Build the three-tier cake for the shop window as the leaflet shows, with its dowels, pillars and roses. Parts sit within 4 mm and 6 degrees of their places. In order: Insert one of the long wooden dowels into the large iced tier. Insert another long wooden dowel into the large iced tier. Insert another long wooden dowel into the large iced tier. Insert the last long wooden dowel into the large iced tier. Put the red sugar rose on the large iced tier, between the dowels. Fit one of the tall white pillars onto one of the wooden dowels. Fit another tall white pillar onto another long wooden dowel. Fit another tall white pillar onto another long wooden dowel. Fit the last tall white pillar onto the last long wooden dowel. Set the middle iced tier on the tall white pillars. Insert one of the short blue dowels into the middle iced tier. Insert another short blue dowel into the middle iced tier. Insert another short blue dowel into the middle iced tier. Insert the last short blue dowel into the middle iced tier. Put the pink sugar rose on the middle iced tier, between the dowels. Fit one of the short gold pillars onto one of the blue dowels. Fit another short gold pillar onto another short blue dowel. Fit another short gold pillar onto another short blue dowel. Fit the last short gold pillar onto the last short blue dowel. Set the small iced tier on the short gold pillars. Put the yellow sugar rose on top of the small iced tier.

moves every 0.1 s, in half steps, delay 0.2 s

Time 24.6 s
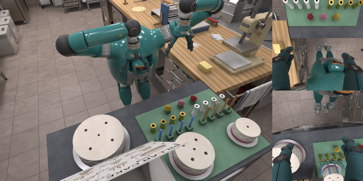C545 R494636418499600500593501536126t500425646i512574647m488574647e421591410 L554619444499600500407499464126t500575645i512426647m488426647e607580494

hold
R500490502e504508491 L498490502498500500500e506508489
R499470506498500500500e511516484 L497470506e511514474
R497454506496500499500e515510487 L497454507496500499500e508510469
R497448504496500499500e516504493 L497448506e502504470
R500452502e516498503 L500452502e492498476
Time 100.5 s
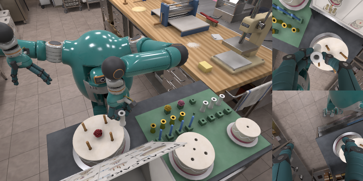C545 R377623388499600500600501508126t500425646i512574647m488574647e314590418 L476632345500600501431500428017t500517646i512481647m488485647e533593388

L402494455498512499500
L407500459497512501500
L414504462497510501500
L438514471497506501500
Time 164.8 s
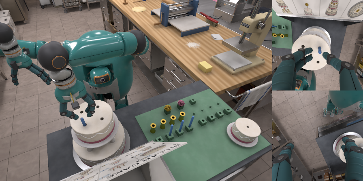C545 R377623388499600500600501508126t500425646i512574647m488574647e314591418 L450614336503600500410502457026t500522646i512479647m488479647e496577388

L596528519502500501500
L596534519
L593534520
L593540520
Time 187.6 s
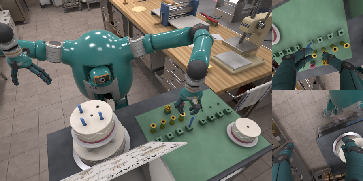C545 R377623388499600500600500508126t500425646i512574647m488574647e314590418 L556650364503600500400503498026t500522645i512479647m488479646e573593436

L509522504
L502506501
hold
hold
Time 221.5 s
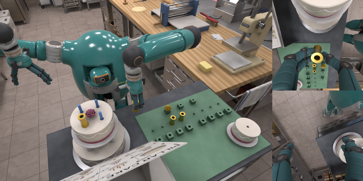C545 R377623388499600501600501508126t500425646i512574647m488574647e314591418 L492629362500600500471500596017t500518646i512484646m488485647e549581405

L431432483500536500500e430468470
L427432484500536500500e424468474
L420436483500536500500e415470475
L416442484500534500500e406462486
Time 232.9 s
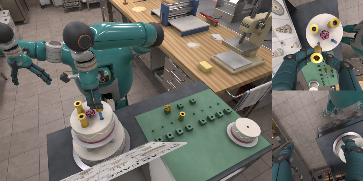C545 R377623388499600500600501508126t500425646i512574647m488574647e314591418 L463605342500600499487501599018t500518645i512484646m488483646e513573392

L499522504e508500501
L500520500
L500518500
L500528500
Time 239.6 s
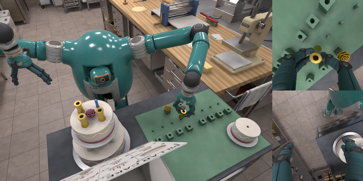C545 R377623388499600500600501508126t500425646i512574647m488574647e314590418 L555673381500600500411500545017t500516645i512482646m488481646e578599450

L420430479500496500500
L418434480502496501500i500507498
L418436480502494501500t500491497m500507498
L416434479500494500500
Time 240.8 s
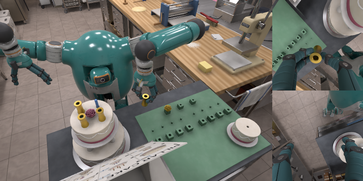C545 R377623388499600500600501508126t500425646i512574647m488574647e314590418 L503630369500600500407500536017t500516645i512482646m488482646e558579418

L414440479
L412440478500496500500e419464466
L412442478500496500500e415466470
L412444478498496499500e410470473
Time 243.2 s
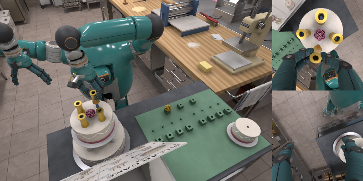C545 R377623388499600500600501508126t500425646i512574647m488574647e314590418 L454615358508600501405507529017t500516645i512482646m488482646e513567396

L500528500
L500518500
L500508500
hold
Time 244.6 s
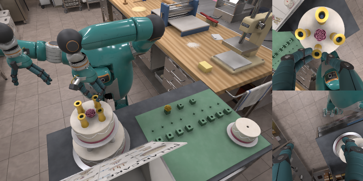C545 R377623387499600500600501508126t500425646i512574647m488574647e314591418 L456613358508600500404508528032t500524645i512475646m488475647e515566398

L599490501494486500500t500527500i500472500m500473500
L607496502494484500500t500527500i500474500m500474500e583502540
L608502500494484498500t500525499i500480500m500477499e575506538
L603514500494484498500i500486499e573512540
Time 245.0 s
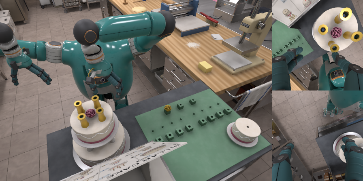C545 R377623387499600500600500508126t500425646i512574647m488574647e314591418 L475609358508600497402508519095t500556646i512443647m488444647e531566405

L601528499493482497500t500507499
L601532499492480499500
L603534502492480499500
L600534503492480499500
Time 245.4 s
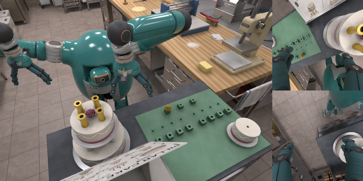C545 R377623387499600500600500508126t500425646i512574647m488574647e314590418 L498613358510599493401510505126t500576645i512425646m488425646e547570414

L599534501492480499500
L599534501493478497500e549526545
L601536501491478496500e545528548
L601536501490478498500e542530547
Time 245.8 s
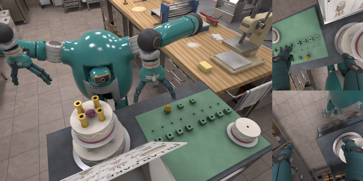C545 R377623388499600500600500508126t500425646i512574647m488574647e314590418 L517620358511599489401510491126t500576645i512425646m488425646e557576421

L601534501490478498500
L599536501492478499500
L601540501492476499500
L600538499490476498500
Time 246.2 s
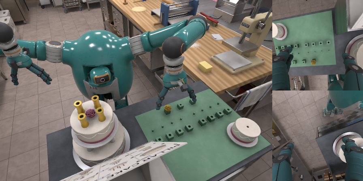C545 R377623388499600500600501508126t500425646i512574647m488574647e314590418 L542629358515598484405510471126t500576645i512425646m488425646e569584433

L599536501491478496500
L601538501491478496500
L599538501490480498500
L599540501492480499500
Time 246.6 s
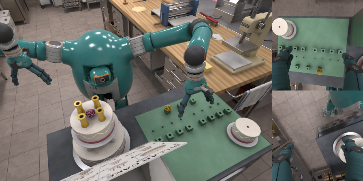C545 R377623387499600500600501508126t500425646i512574647m488574647e314590418 L565637358520596481412509454126t500576645i512425646m488425646e574590441

L597538500492480499500
L599540501491480496500
L596540502491480496500
L598540502492482499500
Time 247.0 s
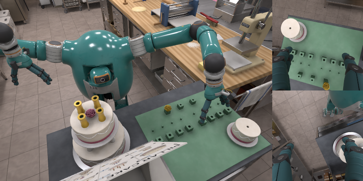C545 R377623387499600500600501508126t500425646i512574647m488574647e314590418 L587646358523595478420506440126t500576645i512425646m488425646e576595445

L599542501492482499500e499506491
L597544500493484497500e498504484
L593542498493486497500
L591546499494486498500
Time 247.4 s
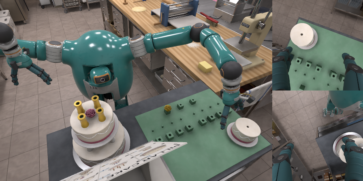C545 R377623388499600500600501508126t500425646i512574647m488574647e314590418 L609655358527593476430503429126t500576645i512425646m488425646e576596444

L584544501496488499500
L556542501496492499500
L530536501
L511520500
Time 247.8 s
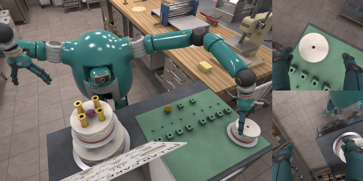C545 R377623387499600500600501508126t500425646i512574647m488574647e314590418 L628665358530592476437501423126t500576645i512425646m488425646e576600437

hold
hold
L500500500
L500502500
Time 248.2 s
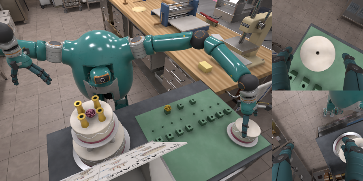C545 R377623388499600500600501508126t500425646i512574647m488574647e314590418 L630669358531592475437500422126t500576645i512425646m488425646e576601436

L503514497
L504526495498500499500
L504530495
L503532499498498499500
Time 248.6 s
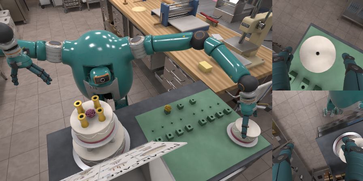C545 R377623387499600500600501508126t500425646i512574647m488574647e314590418 L631671357531592475437500422126t500576645i512425646m488425646e576602435

L500526500
L499520502
L500510500
hold
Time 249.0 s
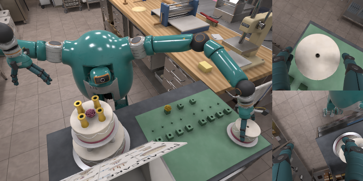C545 R377623388499600500600501508126t500425646i512574647m488574647e314590418 L631677357532591475438500421126t500576645i512425646m488425646e576604434

hold
L500500500
Lt500495500i500504500m500505500
Lt500487500i500512500m500513500
Lt500487500i500513500m500512500
Lt500490500i500512500m500511500
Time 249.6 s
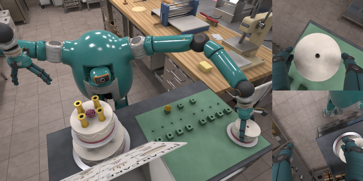C545 R377623387499600500600501508126t500425646i512574647m488574647e314590418 L631678357532591475438500421122t500570646i512431647m488431647e576604434

Lt500493500i500512500m500512500
Lt500501500i500513500m500512500
Lt500502502i500503501m500502501
Lt500491503i500504501m500504501
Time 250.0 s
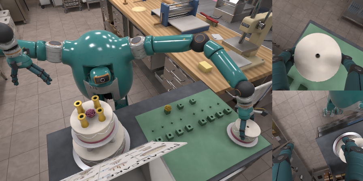C545 R377623388499600500600501508126t500425646i512574647m488574647e314590418 L631678357532591475438500421104t500564645i512443646m488443646e576604434

Lt500481504i500509502m500508502
Lt500481502i500512501m500511501
Lt500480501i500517501m500516501
Lt500482501i500518501m500517501
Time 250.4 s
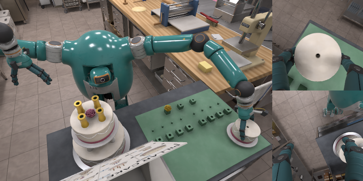C545 R377623387499600500600501508126t500425646i512574647m488574647e314590418 L631678357532591474438500421102t500561647i512441647m488441647e576604434

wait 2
L500488500
L497472501
L483454500
L465442501
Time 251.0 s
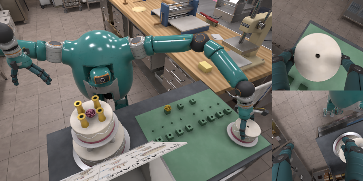C545 R377623387499600500600501508126t500425646i512574647m488574647e314591418 L631675357532591475438500421102t500561646i512442647m488442647e576603435

L445440504
L425446505
L419450504
L417450504
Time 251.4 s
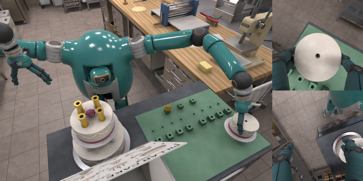C545 R377623388499600500600501508126t500425646i512574647m488574647e314590418 L619663358532591475438500421102t500561646i512442647m488442647e577599443

L417452504
L414452505
L414452505500500500500
L414452505
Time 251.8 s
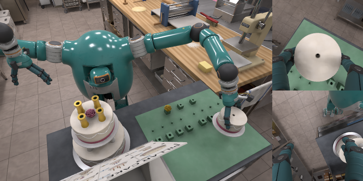C545 R377623387499600500600501508126t500425646i512574647m488574647e314590418 L601653359532591475438500421102t500561646i512442647m488442647e577597448

L414454505
L415454503e490482487
L413454502e490476483
L414454500
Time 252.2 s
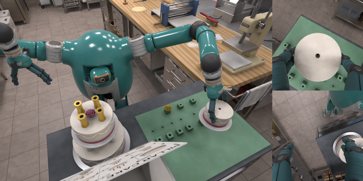C545 R377623387499600500600501508126t500425646i512574647m488574647e314590418 L585644360533591475438500421102t500561646i512442647m488442647e577595449

L416456501502500501500
L414456500
L415456498
L415456498
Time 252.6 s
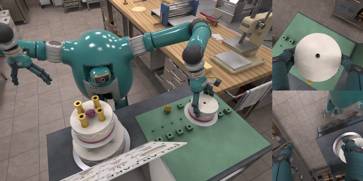C545 R377623387499600500600501508126t500425646i512574647m488574647e314590418 L563633361533591475438501422102t500561646i512442647m488442647e574589443

L413454498e472462461
L415456496502500501500e468458457
L415456496e464460456
L414460494e461464452
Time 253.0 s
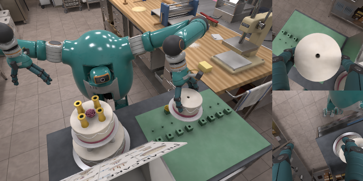C545 R377623388499600500600501508126t500425646i512574647m488574647e314590419 L544622360533591475438501422102t500561646i512442647m488442647e568581435

L412454493e455460456
L414454494e451458461
L414456494
L415456492
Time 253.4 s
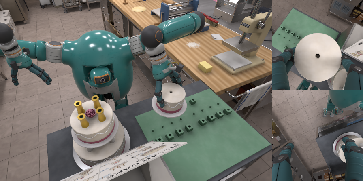C545 R377623387499600500600501508126t500425646i512574647m488574647e314591418 L525614359533591476438502422102t500561646i512442647m488442647e558573425

L414458489
L414458489500498500500
L414458489e428462471
L414458489e419454483
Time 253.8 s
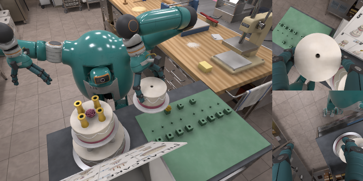C545 R377623387499600500600501508126t500425646i512574647m488574647e314591418 L509605357533591476438502422102t500561646i512442647m488442647e548567418

L415458488e416460484
L413462487e416472479
L412478484e416482473
L408490483500500500500
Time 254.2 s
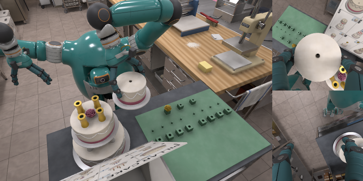C545 R377623388499600500600501508126t500425646i512574647m488574647e314591418 L487595354533592477439502421102t500561646i512442647m488442647e526557412

L408500483
L405504484
L408510483
L414512483
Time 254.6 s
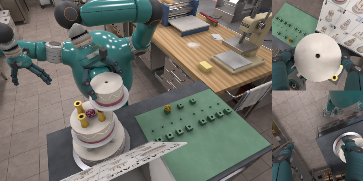C545 R377623387499600500600501508126t500425646i512574647m488574647e314591418 L466595351533592477439503421102t500561646i512442647m488442647e507557405

L436516488
L460518493
L482512497
L496502500
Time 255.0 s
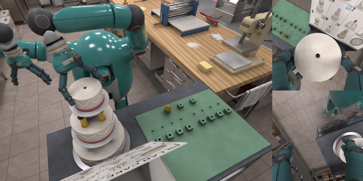C545 R377623387499600500600501508126t500425646i512574647m488574647e314591418 L452599348533592478439503421102t500561646i512442647m488442647e493560402

Lt500483501i500518501m500517501
hold
L500500500
L498506499
L497512497
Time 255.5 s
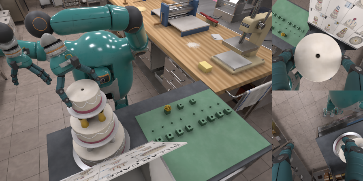C545 R377623387499600500600501508126t500425646i512574647m488574647e314591418 L451599348533592477439503421102t500562646i512442647m488442647e493561402

L499514497503500499500
L500514500
L500512500
L500510500
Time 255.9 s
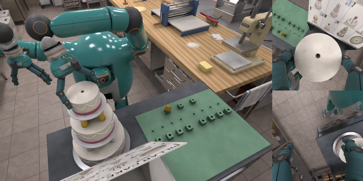C545 R377623387499600500600501508126t500425646i512574647m488574647e314591418 L451601347533592478439503421102t500562646i512442647m488442647e492561401

L499510502
L499510502
L500506500
hold
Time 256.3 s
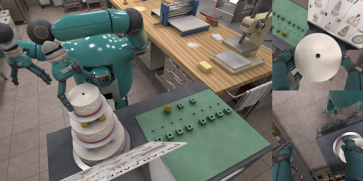C545 R377623387499600500600501508126t500425646i512574647m488574647e314591418 L451605347534592478439504421102t500562646i512442647m488442647e493562400

L500504500500500500500
hold
hold
Lt500487502i500513501m500512501
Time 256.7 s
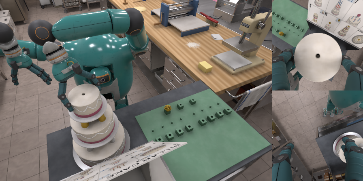C545 R377623388499600500600501508126t500425646i512574647m488574647e314591418 L451605347533592477439503421102t500562646i512442647m488442647e494562400

Lt500496501i500504501m500504501
L499502497t500501500i500499500m500499500
L498498499503500499500t500502500i500498500m500498500
L498494499t500503500i500497500m500497500
L499490502t500504500i500496500m500496500
L499480502t500510500i500488500m500488500
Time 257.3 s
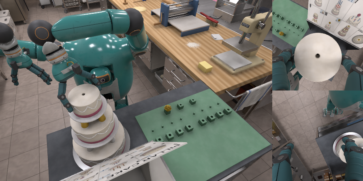C545 R377623387499600500600501508126t500425646i512574647m488574647e314591418 L451605347533592478439504421107t500564645i512440647m488440647e493562400

L497470501t500511499i500487499m500487499
L496466500t500507499
L497466503
L497478501i500499500
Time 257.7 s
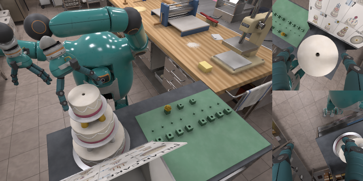C545 R377623388499600500600501508126t500425646i512574647m488574647e314591418 L450600348533592478439504421126t500575645i512427646m488427646e492562401

hold
hold
L500500500
L502496501t500494501i500503501m500506501
L510486502t500486501i500511501m500514501e501490509
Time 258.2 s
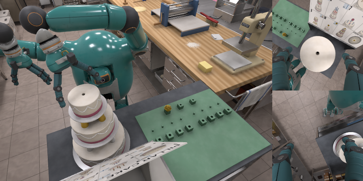C545 R377623387499600500600501508126t500425646i512574647m488574647e314591418 L450596348533592478439504421126t500576644i512425646m488425646e489561402

L525474503t500487501i500513501e510478523
L553474508t500490500i500511500m500511500e538472524
L578484514503498503500t500494500i500510500m500510500e575478521
L596490519504498506500t500495500i500510500m500511500
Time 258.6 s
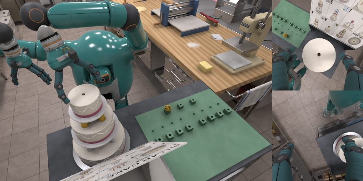C545 R377623387499600500600501508126t500425646i512574647m488574647e314590418 L452592348533592478439503421111t500564646i512435647m488437647e490558404

L600494525504500506500t500495500i500511500m500511500
L590512527504500506500t500494500i500510500m500511500
L579526529504500506500t500493500i500511500m500511500
L571546528506500507500t500492500i500511500m500511500
